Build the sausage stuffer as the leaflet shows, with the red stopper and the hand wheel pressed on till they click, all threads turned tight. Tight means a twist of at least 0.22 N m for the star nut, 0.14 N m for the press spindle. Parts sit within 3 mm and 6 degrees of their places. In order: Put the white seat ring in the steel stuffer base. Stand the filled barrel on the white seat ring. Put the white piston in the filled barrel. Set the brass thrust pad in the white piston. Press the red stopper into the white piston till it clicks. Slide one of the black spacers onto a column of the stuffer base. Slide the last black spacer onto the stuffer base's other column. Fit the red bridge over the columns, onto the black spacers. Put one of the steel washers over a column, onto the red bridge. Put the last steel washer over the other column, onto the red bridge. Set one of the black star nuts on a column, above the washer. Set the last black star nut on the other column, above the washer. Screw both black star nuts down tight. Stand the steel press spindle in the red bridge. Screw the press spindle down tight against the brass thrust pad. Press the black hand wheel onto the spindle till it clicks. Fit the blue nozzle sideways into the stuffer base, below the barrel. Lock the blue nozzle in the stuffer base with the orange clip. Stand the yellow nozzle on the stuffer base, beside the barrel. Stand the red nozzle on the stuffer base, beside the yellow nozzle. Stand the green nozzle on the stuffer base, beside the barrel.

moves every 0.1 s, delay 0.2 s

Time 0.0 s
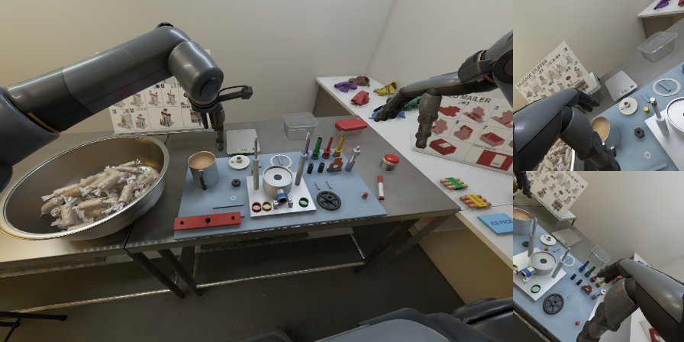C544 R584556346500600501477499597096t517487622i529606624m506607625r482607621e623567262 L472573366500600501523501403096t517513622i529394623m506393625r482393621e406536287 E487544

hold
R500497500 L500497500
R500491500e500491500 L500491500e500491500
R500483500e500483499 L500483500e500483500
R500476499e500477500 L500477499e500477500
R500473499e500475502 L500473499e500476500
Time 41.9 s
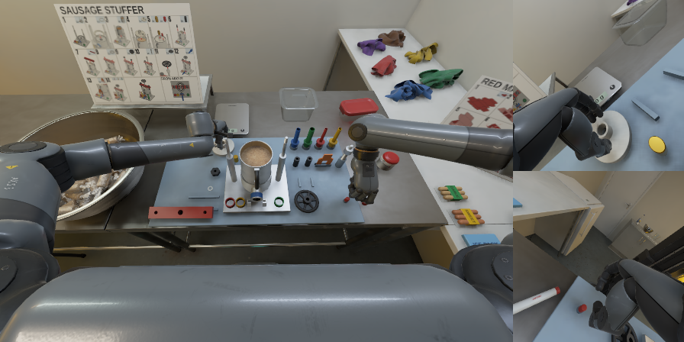C558 R583640315500600501503501400008t517529608i525564609m506544575r487540566e620549276 L463648379500600501490501401040t517482623i526425625m506425625r487460567e400570293 E500558

Lt500496500i500505500m500505500
Li500505500m500505500
Lt500496500i500505500m500505500
Lt500496500i500505500m500501500
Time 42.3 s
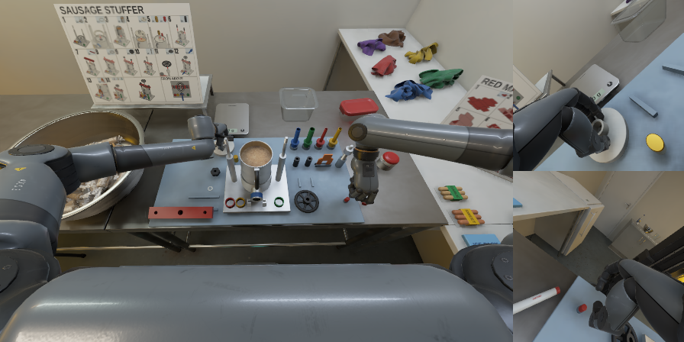C558 R583640315500600501503501400008t517529608i525564609m506544575r487540566e620549276 L463651379500600500490500401027t517475623i525432625m506432625r487460567e401572293 E500558

Lt500501500i500505500
Lt500496499i500502499m500503499
Lt501488497i500504498m500507497r500500497
Lm500506498
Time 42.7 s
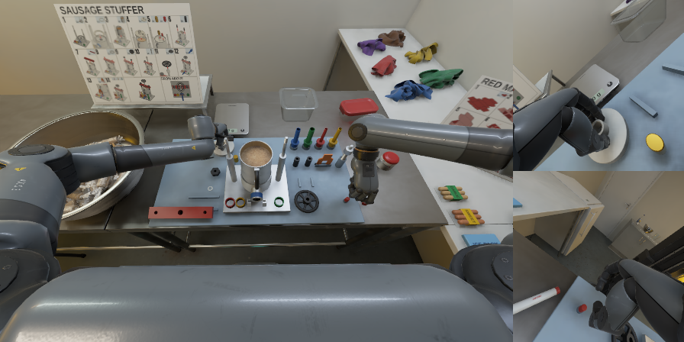C558 R583640315500600501503501400008t517529608i525564609m506544575r487540566e620549276 L463651379500600500490500401025t517476624i525435625m506433625r487460567e401572293 E500558

L500500500t501487497i500505499m500506498r500500497
Lt501486497r500500497
Li499506499m500507498r500500497
L500498500t501485496i499507498m500508497r500500497
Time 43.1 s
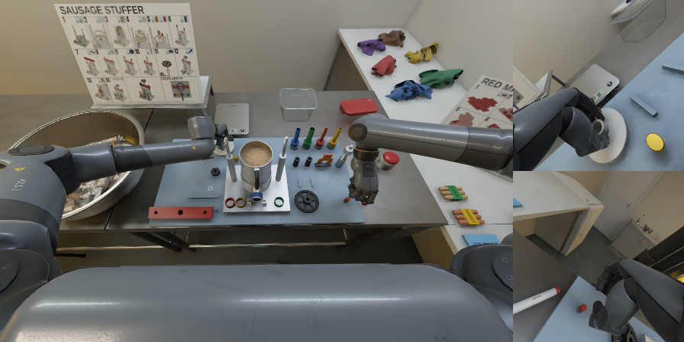C558 R583640315500600501503501400008t517529608i525564609m506544575r487540566e620549276 L463651379500600500490500400023t517474623i525435624m506434625r487460563e401572293 E500558

L501491502r500500497
L502483505500502500500
L503480509500508500500t501484496i499508498m500509497r500499497
L505481510500515500500t501483495e500481508
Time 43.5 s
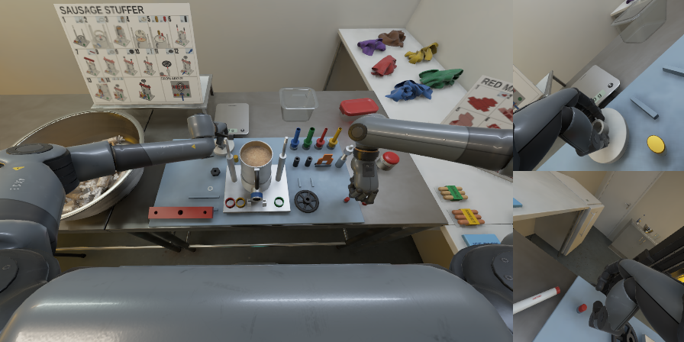C558 R583640315500600501503501400008t517529608i525564609m506544575r487540566e620549276 L464648380500600500489500401022t517473623i525435624m506434625r487459559e401571294 E500558

L506482511500518500500t502481494i499509497m500510496e502478510
L506483512500518500500r500499499
L505483511500519500500t502482495
L506482510500519500500r500499499
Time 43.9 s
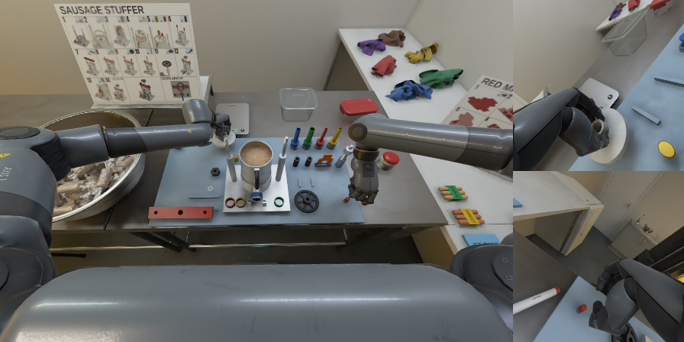C558 R583640315500600501503501400008t517529608i525564609m506544575r487540566e620549276 L466641384499600500466500406022t517473623i525435624m506434625r487458557e401562297 E500558

L507481509500519500500
L508480506500519500500
L508480504500519500500
L508480502500519500500
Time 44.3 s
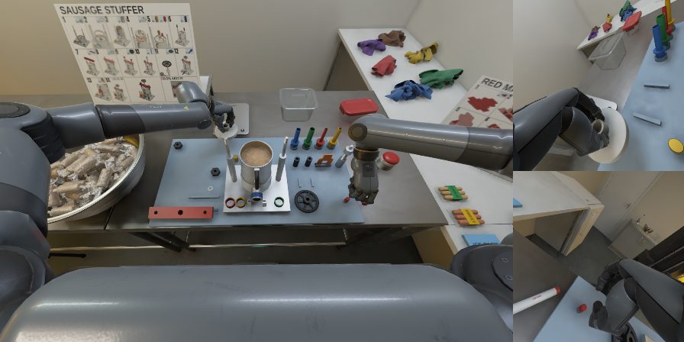C558 R583640315500600501503501400008t517529608i525564609m506544575r487540566e620549276 L469633388499600500441500420022t517473623i525435624m506434625r486457556e404554301 E500558

L509480499500519500500
L509480496500519500500
L509481494500519500500
L509482492500519500500
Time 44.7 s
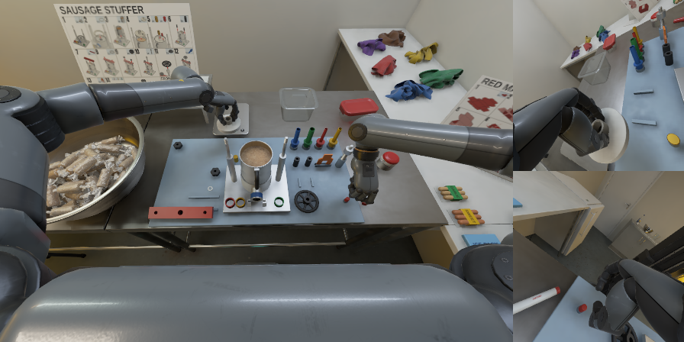C558 R583640315500600501503501400008t517529608i525564609m506544575r487540566e620549276 L473624388500600501421500439022t517473623i525435624m506434625r486457556e406550303 E500558

L508483491499519500500
L508483490499519500500
L508484489500519500500e504496502
L508484487500519500500
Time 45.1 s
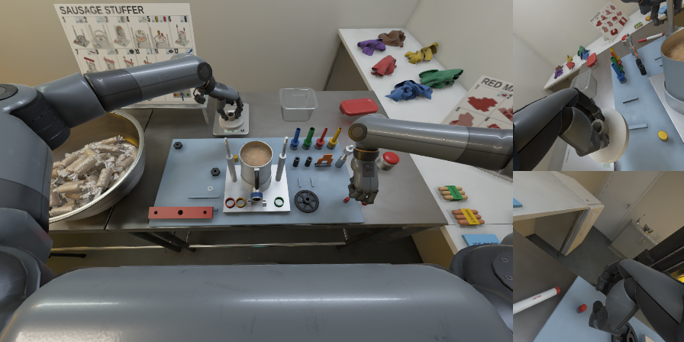C558 R583640315500600501503501400008t517529608i525564609m506544575r487540566e620549276 L477617384500600500407500464022t517473623i525435624m506434625r486457556e408551304 E500558

L508485486500519500500
L508486486500519500500
L508486486500518500500
L508486486499518500500
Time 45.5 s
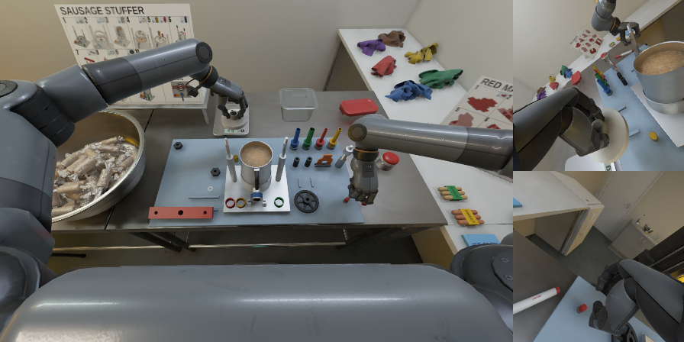C558 R583640315500600501503501400008t517529608i525564609m506544575r487540566e620549276 L480611379500600501400500492022t517473623i525435624m506434625r486457556e409550305 E500558

L508487485499519500500
L508487484500519500500
L508488484500518500500e507495504
L508488484500519500500e509494505
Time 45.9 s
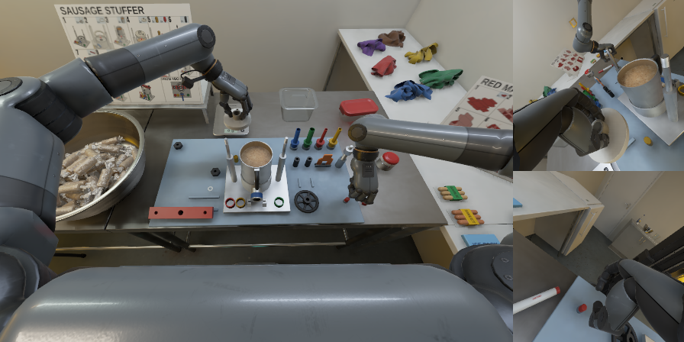C558 R582640315500600501503501400008t517529608i525564609m506544575r487540566e620549276 L483606372500600501402500519022t517473623i525435624m506434625r486457556e412550307 E500558

L508488483500519500500e509494505
L508488483500519500500
L507489483499518501500
L508489483499518500500
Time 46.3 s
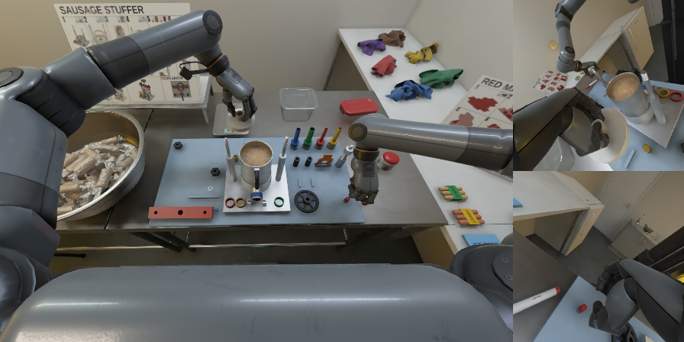C558 R583640315500600501503501400008t517529608i525564609m506544575r487540566e620548276 L487600365500600501411500546022t517473623i525435624m506434625r486457556e415546308 E500558

L508490483500519500500
L508491482500519500500
L508492482500519500500
L508492482500519500500
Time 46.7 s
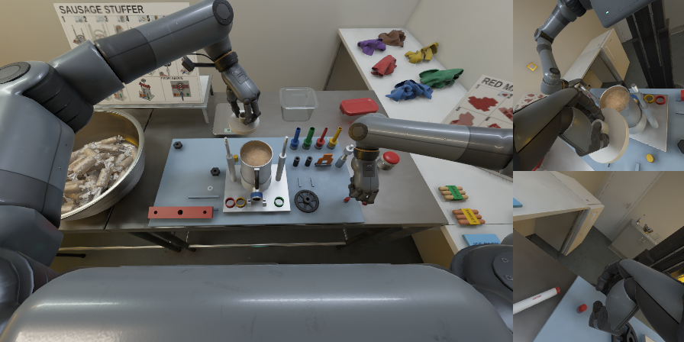C558 R583640315500600501503501400008t517529608i525564609m506544575r487540566e620548276 L490596358500600501427500569022t517473623i525435624m506434625r486457556e419546310 E500558

L508493481499518501500e509495504
L508493481499518501500e510494504
L508495481500519500500e509497503
L508497480500519500500e508500503
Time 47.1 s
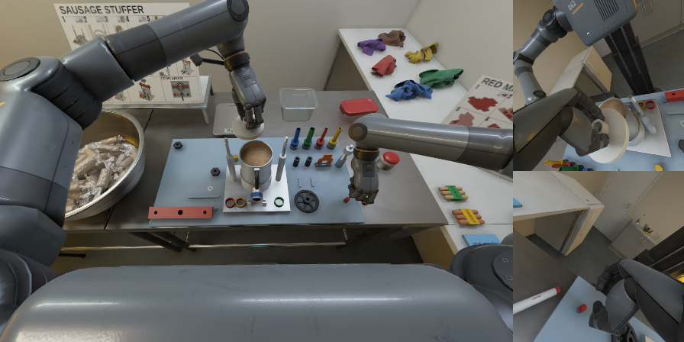C558 R583640315500600501503501400008t517529608i525564609m506544575r487540566e620549276 L494594350500600501449499586022t517473623i525435624m506434625r486457556e423545311 E500558

L508499481500518500500e508500503
L508502481500519500500e509501503
L507508482500519500500e510503503
L506512485500518500500
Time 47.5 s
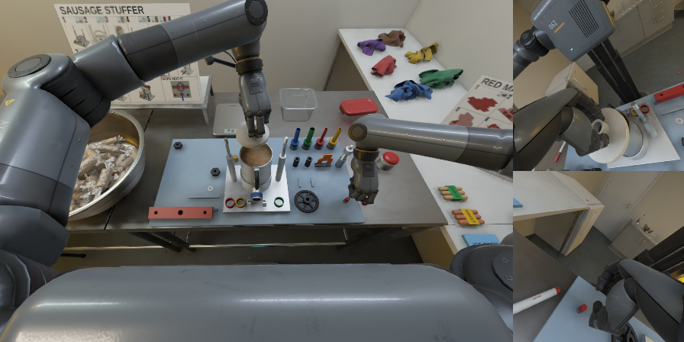C558 R583640315500600501503501400008t517529608i525564609m506544575r487540566e620549276 L497594342500600501475499597022t517473623i525435624m506434625r486457556e426545312 E500558

L505515489499518500500
L503515493499517500500e513501502
L501515496500514500500e510497502
L500511499500510500500e507494502
